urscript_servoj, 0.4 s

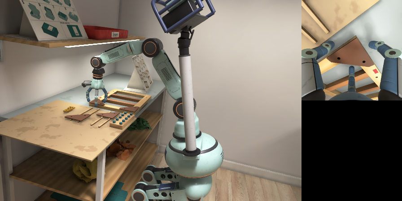R joints 1 18 87 1 62 64, 527 -3 28, 0 1 -100, 43 -90 -1, 95, tips 0 -56 147, 48 28 146, -48 28 147. Torso joints 69. Base. Camera -142 1296 534, 23 -92 -31, -95 -27 12
servoj([0.0088, 0.3178, 1.5108, 0.0092, 1.0795, 1.1100])
rq_move(85)
set_thumb([0.000, -0.056, 0.147])
set_index([0.048, 0.028, 0.146])
set_middle([-0.048, 0.028, 0.147])
set_torso([0.069])
set_base([0.000, 0.000, 0.0000])

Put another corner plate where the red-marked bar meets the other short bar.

servoj([-0.0245, 0.2804, 1.4633, 0.0005, 1.1642, 1.0506])
rq_move(84)
set_thumb([0.000, -0.057, 0.147])
set_index([0.049, 0.029, 0.146])
